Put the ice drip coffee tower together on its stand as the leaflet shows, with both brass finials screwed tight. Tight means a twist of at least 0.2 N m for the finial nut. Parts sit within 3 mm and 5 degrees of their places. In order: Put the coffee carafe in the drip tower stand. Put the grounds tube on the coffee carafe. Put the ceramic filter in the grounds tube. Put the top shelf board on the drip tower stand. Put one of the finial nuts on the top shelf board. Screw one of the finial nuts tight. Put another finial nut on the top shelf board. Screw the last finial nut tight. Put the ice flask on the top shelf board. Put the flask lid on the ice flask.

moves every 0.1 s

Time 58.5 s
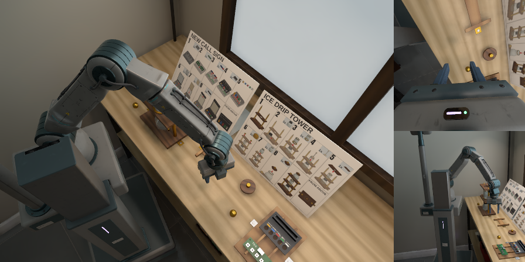C558 R516734348500600501594500535050e452622375

R524541469499509499500
R524540470499509499500
R523538472500509499500
R520533476500508499500
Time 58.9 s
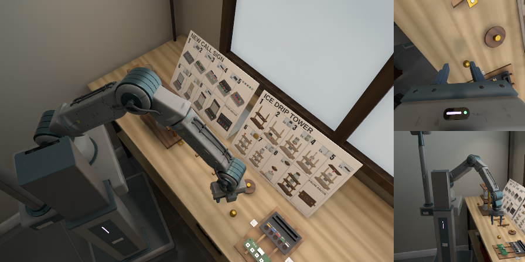C558 R526752335500600500597500522050e465638367

R516527480500506500500
R512518487500504500500
R508512491500503499500
R504505496500502499500
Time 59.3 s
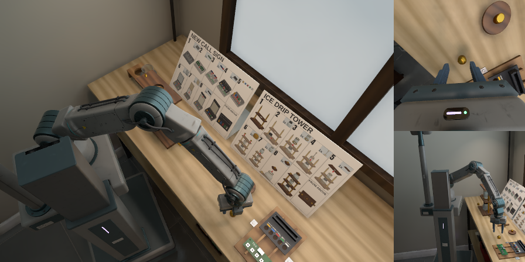C558 R531760329500600500599500516050e471647363

R500502499
hold
hold
R500499500
hold
